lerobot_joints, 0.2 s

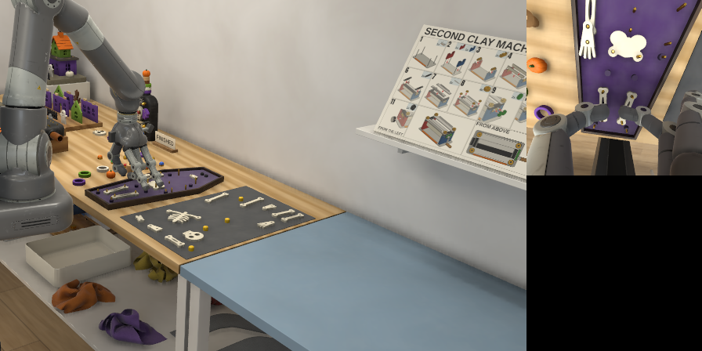R joints -63 11 -36 130 -3 49 78, 399 190 61, 0 1 -100, 32 -95 0, 13, tips 0 -20 158, 30 118 163, 0 17 160, -30 123 158. Torso joints 646. Base. Camera -276 -1666 786, 50 80 -34, 86 -51 7
{"j1.pos": -63.2, "j2.pos": 10.7, "j3.pos": -36.4, "j4.pos": 129.8, "j5.pos": -2.9, "j6.pos": 48.6, "j7.pos": 78.5, "grip.pos": 9, "thumb_x.pos": 0.0, "thumb_y.pos": -19.5, "thumb_z.pos": 157.7, "index_x.pos": 30.3, "index_y.pos": 117.7, "index_z.pos": 163.1, "middle_x.pos": 0.0, "middle_y.pos": 16.8, "middle_z.pos": 159.7, "ring_x.pos": -30.3, "ring_y.pos": 122.9, "ring_z.pos": 158.3, "t1.pos": 645.6, "forward.pos": 0.0, "left.pos": 0.0, "turn_left.pos": 0.0}

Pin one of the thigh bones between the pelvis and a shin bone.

{"j1.pos": -55.6, "j2.pos": 15.2, "j3.pos": -36.7, "j4.pos": 123.5, "j5.pos": -0.9, "j6.pos": 52.2, "j7.pos": 67.7, "grip.pos": 8, "thumb_x.pos": 0.0, "thumb_y.pos": -18.9, "thumb_z.pos": 157.8, "index_x.pos": 30.3, "index_y.pos": 122.7, "index_z.pos": 159.1, "middle_x.pos": 0.0, "middle_y.pos": 16.9, "middle_z.pos": 159.6, "ring_x.pos": -30.3, "ring_y.pos": 124.2, "ring_z.pos": 157.1, "t1.pos": 645.6, "forward.pos": 0.0, "left.pos": 0.0, "turn_left.pos": 0.0}
